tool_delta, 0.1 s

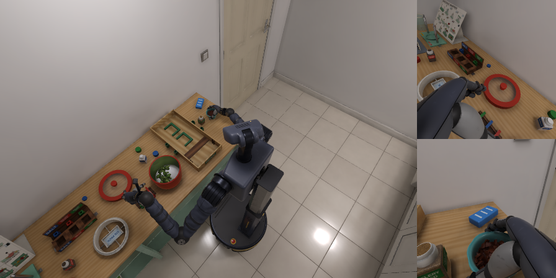R -62 1456 1214, -68 73 -2, -19 -15 97, 86, tips 22 -6 125, 22 95 125, 0 95 129, -19 89 124, -42 73 111. L -494 1208 461, -14 70 70, 93 -15 33, 96, tips 15 12 123, 21 -106 124, 4 -106 125, -13 -107 122, -28 -104 102. Base. Camera 1501, -4 84 55, 100 5 0

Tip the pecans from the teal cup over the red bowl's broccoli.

R498499502501500501485t491535502i498490501m502488500r503486499l508490500 L501500500
